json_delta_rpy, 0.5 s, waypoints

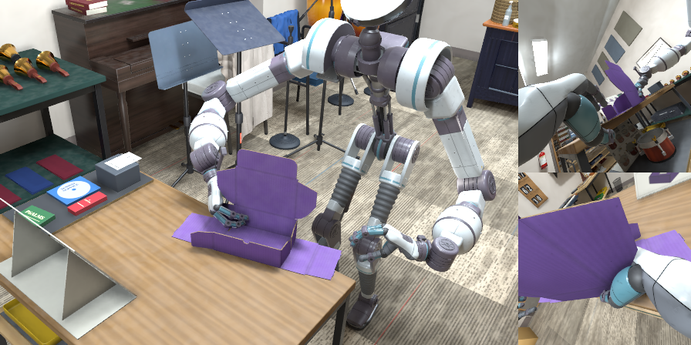R 645 -116 837, -32 79 -52, 94 17 -30, 0, tips 16 45 153, 29 58 152, 6 68 153. L 515 250 818, 55 -69 -47, -28 37 -88, 58, tips 21 -19 153, 30 -97 155, 6 -97 155. Base. Camera 1692 750 1841, -68 -52 -52, -62 78 2

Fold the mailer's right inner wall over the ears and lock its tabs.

{"right": {"position": {"x": -0.9, "y": 2.2, "z": -8.5}, "rotation": {"roll": -0.1, "pitch": 0.1, "yaw": 0.2}, "thumb": {"thumb_x": 8.7, "thumb_y": 28.2, "thumb_z": -10.3}, "index": {"index_x": 0.0, "index_y": -11.1, "index_z": -5.4}, "middle": {"middle_x": 0.2, "middle_y": -5.1, "middle_z": -2.1}}, "left": {"position": {"x": 4.6, "y": -7.8, "z": -43.1}, "rotation": {"roll": 0.1, "pitch": 0.4, "yaw": -0.2}, "thumb": {"thumb_x": 0.0, "thumb_y": -0.1, "thumb_z": 0.0}, "index": {"index_x": 0.1, "index_y": -0.4, "index_z": 0.0}, "middle": {"middle_x": 0.5, "middle_y": -0.4, "middle_z": -0.1}}}
